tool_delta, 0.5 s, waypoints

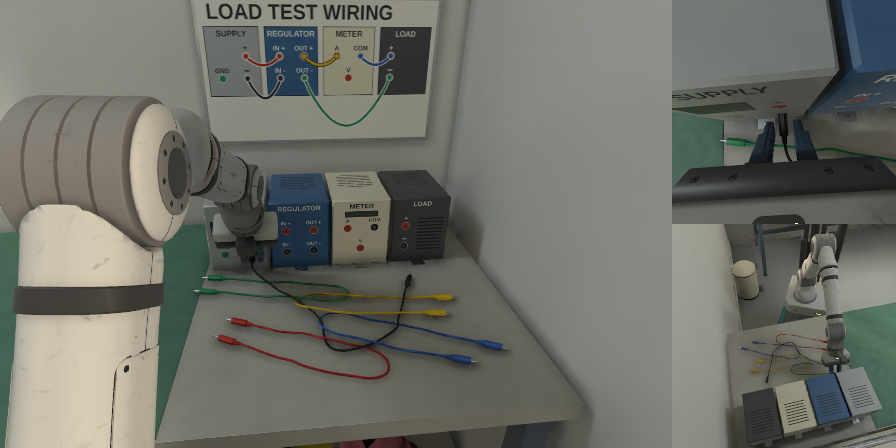R -165 432 719, -6 87 50, 99 0 11, 22. Base. Camera 480, 0 45 89, 100 -1 0

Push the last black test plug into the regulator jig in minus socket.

R497549460496500507500 B500500500
